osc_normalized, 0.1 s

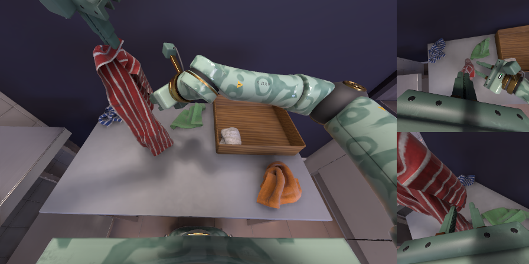R 497 127 1077, 50 66 -56, 80 -60 0, 30. L 463 177 1243, 46 5 -88, -31 -92 -22, 2. Base. Head 0 52. Camera 153 0 1338, 62 0 -79, 0 -100 0

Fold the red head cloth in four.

[-0.003, 0.002, -0.003, 0.000, 0.000, 0.000, 0.41, 0.000, 0.000, 0.000, 0.000, 0.000, 0.000, 0.98, 0.000, 0.000, 0.000, 0.000, 0.000]
